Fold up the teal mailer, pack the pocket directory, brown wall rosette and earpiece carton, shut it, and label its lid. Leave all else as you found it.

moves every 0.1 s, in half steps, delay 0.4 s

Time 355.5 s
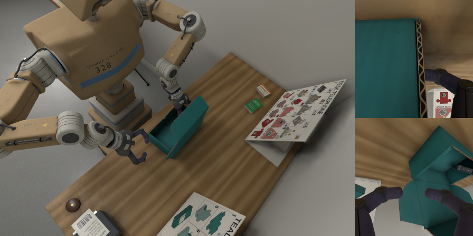C562 R486690312566574514503478598032t500475630i500524631e386634299 L534725367550576459562501578017t500517630i500484630e526638428

R545490453494452468500
R530490469496466477500
hold
R500496500498498498500
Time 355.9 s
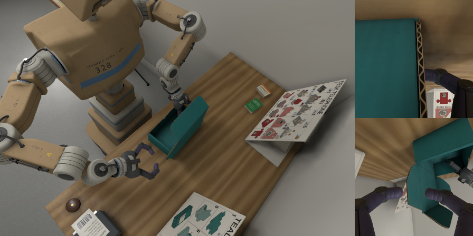C562 R495688302571558540460487591032t500475630i500524631e390641297 L534725367550576459562501578017t500517630i500484630e526638428

hold
hold
hold
hold
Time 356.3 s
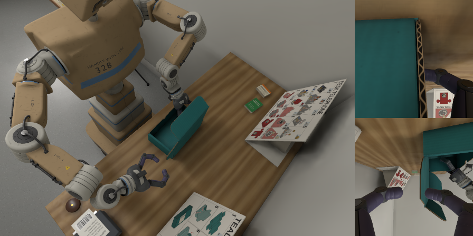C562 R500687296568550553441495581032t500475630i500524631e405643300 L534725367550576459562501578017t500517630i500484630e526638428

R520510536498500498500t500505500i500495500 Lt500494499i500505500
R537522564
R532520557498498498500i500495500 Lt500495500
R517508532t500502500i500495500 Lt500501500i500505500
R507502516t500502500i500495500 Li500505500
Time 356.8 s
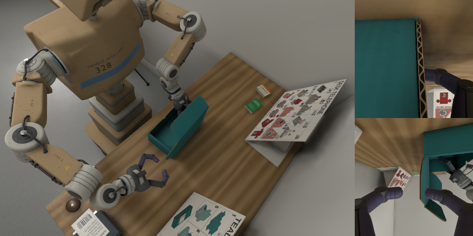C562 R502688299569550553441496581031t500476630i500524631e404644300 L534725367550576459562501578015t500516630i500484630e526638428

R508500512t500502500i500495500 Li500505500
R508502512t500503500i500495500 Li500502500
R506502511t500503500i500495500 Lt500494497i500508495
R502500509t500504500i500495500 Lt500488493i500516489
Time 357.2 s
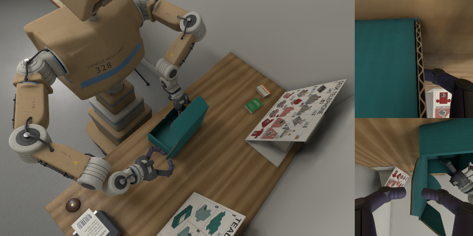C562 R506691306569549553441497580020t500481630i500517631e405646300 L534725367550576460562500578008t500515630i500490631e526638428

Rt500504500i500495500 Lt500484490i500522483
Rt500504500i500495500
Rt500504500i500495500 Lt500484490i500522483
Rt500504500i500495500
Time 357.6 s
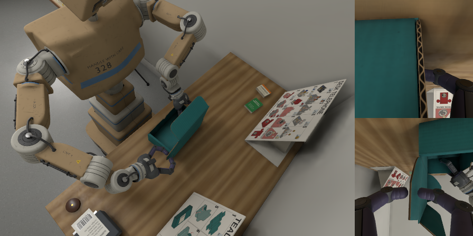C562 R508691308569549553440497580012t500484630i500512631e406647300 L534725367550576459562501578005t500514630i500492630e526638428

Rt500504500i500499500
Rt500504497i500491495
R501498504500504500500t500509492i500483487
R497500508498522500500t500513489i500476480e461500489
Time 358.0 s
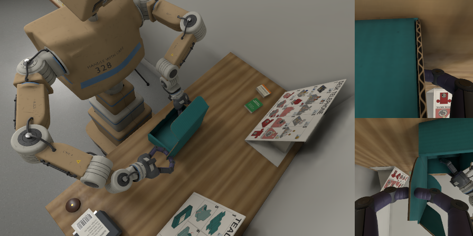C562 R508691308569549553440497580002t500489630i500507631e406647300 L534725367550576460562501578004t500513630i500492630e526638428

R492498511496540499500i500478482
R486498512498554502500t500514492i500477483
R487498514502558502500
R487498518501558504500
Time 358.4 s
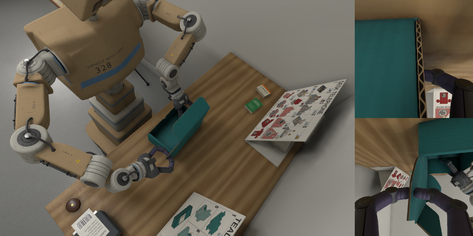C562 R508692308572550549445497583000t500490629i500506630e403647299 L534725367550576460562501578004t500513630i500492630e526638428

R487498524501560506500t500514490i500476481
R490500531501560504500
R493500539499560504500e553468512
R500500545497556504500
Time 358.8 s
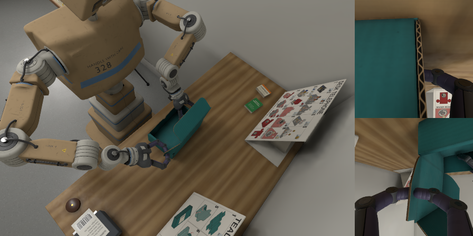C562 R506691310583551523475497597000t500490630i500507631e393648297 L534725367550576460562500578004t500512630i500492630e526638428

R509498542496550501500
R507496528496530499500
R504494513498512500500
hold
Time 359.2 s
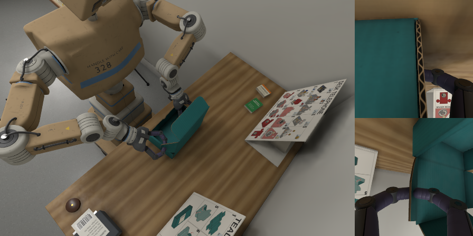C562 R504691317583554483522497598000t500491629i500506630e400642299 L534725367550576460562500578004t500512630i500492630e526638428

hold
R502498511500502500500t500510494i500482487
R503498517500504500500t500503498i500493496
R506500525500506500500t500499500i500501500
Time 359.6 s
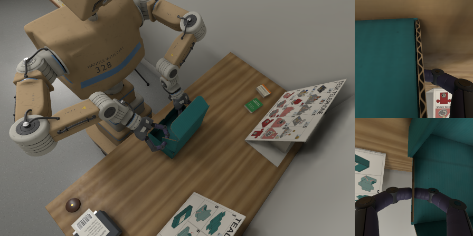C562 R505691320580553472534499594000t500491629i500505630e410638303 L534725367550576459562501578004t500512630i500492630e526638428

R510500532500506502500t500497500i500503500
R516500537500506502500t500496500i500506500
R519500538500508502500t500484501i500520499
R527502540500510502500t500476501i500523500
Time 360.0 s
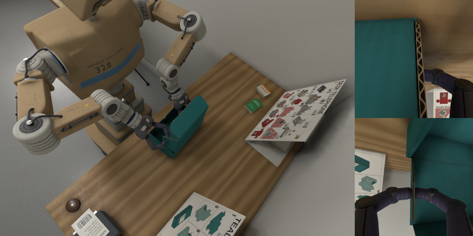C562 R505691322579553470537498593000t500490629i500505631e415637305 L534725367550576459562501578004t500512630i500492630e526638428

R536502539501510504500t500476500i500518500e565476559
R543504530503510507500t500482499e555476557
R547506519505510507500e544486549
R549506509506510509500t500497501
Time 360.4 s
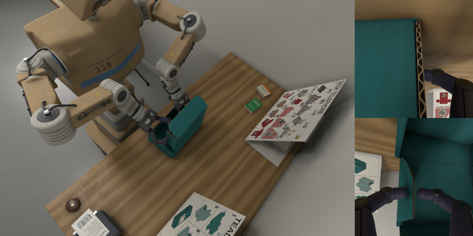C562 R509692329577554465542499591031t500473631i500521631e427634313 L534725367550576460562500578004t500512630i500492630e526638428

R549506501508508512500t500502502
R544506494510504512500t500506502
R537504488512500512500t500508501
R525502488510500512500t500509502
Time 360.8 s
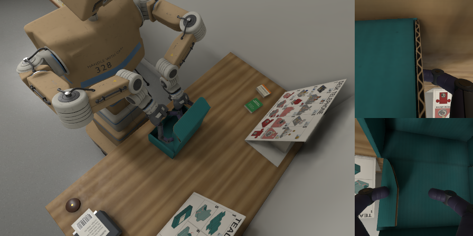C562 R518693333571559461549498587059t500454630i500530631e436631324 L534725367551576460562500579004t500512630i500492630e526638428

R514500492508500512500t500508502
R507498497506498509500t500507502
R502498500504498503500t500506501
R484496509494496489500t500505500
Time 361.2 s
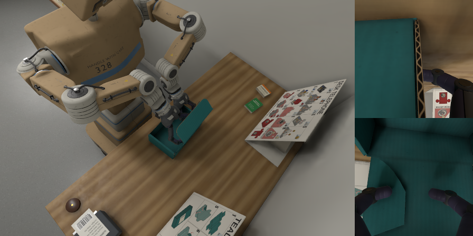C562 R526695331564568464551497586052t500461632i500530631e439632327 L534725367551576460562500579004t500513630i500492630e526638428

R466494520484492477500
R447492523484486475500
R435490523491482480500t500499500e457494456
R424482517508486491500e442484451
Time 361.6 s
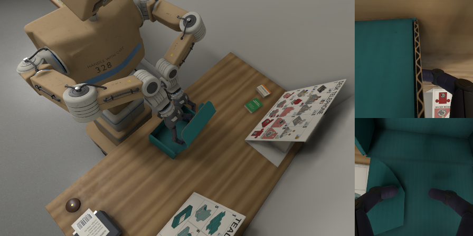C562 R526695332564569466550496586045t500469633i500530631e439632326 L535725367551576460561500579004t500513630i500492630e525638427

R416472513524492502500t500498500e425476446
R415466509533494508500
R419466508531494510500t500500498
R446480506519496508500t500501497
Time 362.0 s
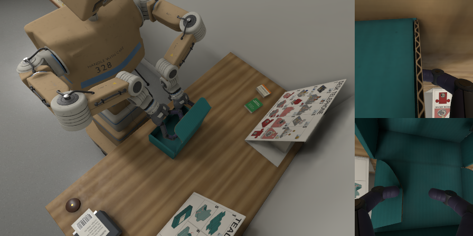C562 R516693336576557468541496591044t500469633i500530631e434632320 L534725367551576460561500579004t500513630i500492630e525638427

hold
R497496504
hold
hold
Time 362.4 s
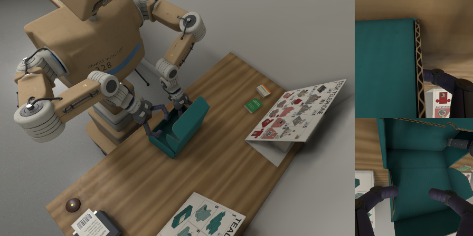C562 R499687338574565484538479590045t500468632i500530631e417627310 L534725367551576460562500579004t500513630i500492630e526638427

L500498502500500500500
hold
hold
hold
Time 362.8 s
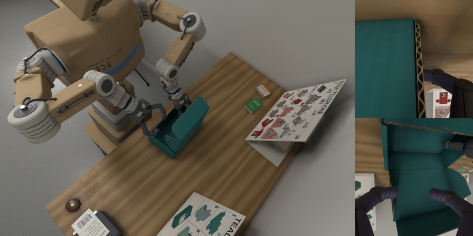C562 R498687338573567485538478590044t500469630i500530631e415627309 L534725367551576460562500579004t500512630i500492630e526638428

L497496504500500500500
hold
hold
hold
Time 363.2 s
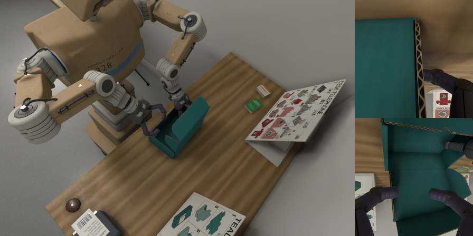C562 R498687338573567485538478590044t500469630i500530631e415626309 L535725367550577460562500579004t500512630i500492630e526638428

hold
Lt500491495i500514492
Lt500499500i500502500
L500498502t500502500i500498500
Lt500504500i500496500
Lt500509499i500489499
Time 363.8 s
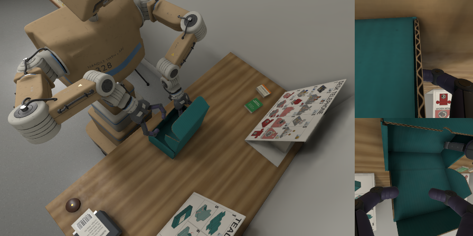C562 R498687338573567485538478590044t500469630i500530631e415626309 L534725367549578461562501579004t500512630i500492630e526638428

Lt500513500i500484499
Lt500507499i500487499
Lt500502500i500494500
hold
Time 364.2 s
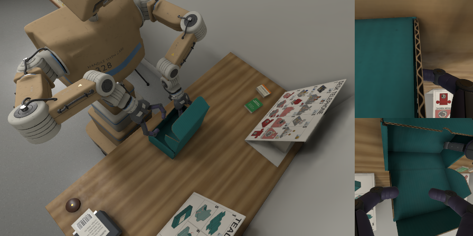C562 R498687338573567485538478590044t500469630i500530631e415626309 L535725367549578461562500579010t500516630i500489631e526638428

hold
hold
hold
L497490504495500493500
L495470507494498491500
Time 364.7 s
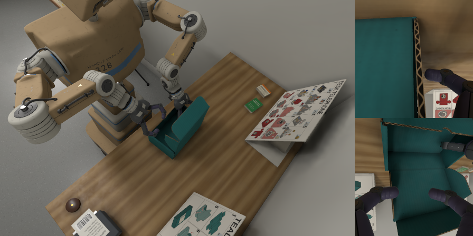C562 R498687338573567485538478590044t500469630i500530631e415626309 L535725367549578461562500579031t500524630i500476630e526638428

L492450511
L490436512498498498500e485446505
L486428520e474424509
L480424529e470414519
L479426547503500507500e490422543
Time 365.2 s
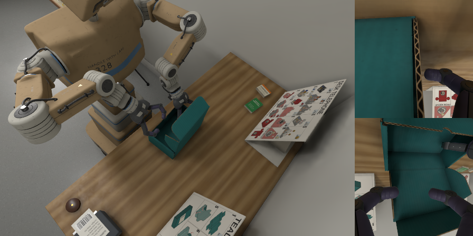C562 R498687338573567485538478590044t500469630i500530631e415626309 L534721368552575459561500579030t500524630i500477630e525635428

L485438572509504520500e529440585
L491450594511506528500e556458618
L495458605512508533500e559474635
L495460607512508533500e551486644
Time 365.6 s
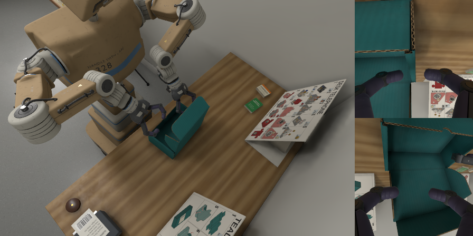C562 R498687338573567485538478590044t500469630i500530631e415627309 L531706372553574459561500579030t500524630i500477630e520618433

L493462604512508533500e539498643
R498498502502500500500 L495462607514506533500
L493462604514506533500
R498498500500500500500 L493468584511506528500
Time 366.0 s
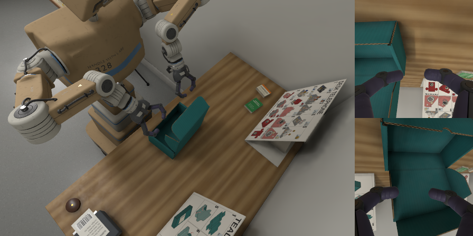C562 R499687338573567485538478590044t500469630i500530631e415627309 L529696391535586463564507577030t500524630i500477630e531611460

L496482544
hold
hold
hold
